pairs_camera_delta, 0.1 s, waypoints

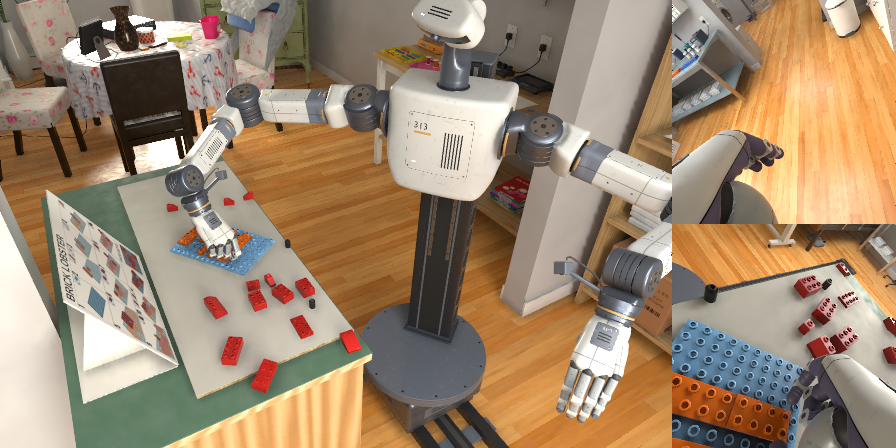R -299 78 1357, -9 72 69, 78 48 -40, 22, tips 16 21 107, 16 73 108, 7 45 68, -10 41 60, -22 40 54. L 422 284 905, 1 81 59, 58 -48 66, 96, tips 15 12 123, 21 -106 124, 4 -106 125, -13 -107 122, -28 -104 102. Base. Camera 888, -1 -81 -58

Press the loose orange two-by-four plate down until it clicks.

R: position x=+2 y=-2 z=+5 rotation rx=-2.3 ry=+17.5 rz=+10.8 grip=-1 thumb thumb_x=+0 thumb_y=+0 thumb_z=+0 index index_x=+0 index_y=+0 index_z=+0 middle middle_x=+0 middle_y=-1 middle_z=+5 ring ring_x=+0 ring_y=+0 ring_z=+4 little little_x=+1 little_y=+0 little_z=+3 | L: position x=+0 y=+0 z=+0 | base forward=+0 left=+0 turn_left=+0.0
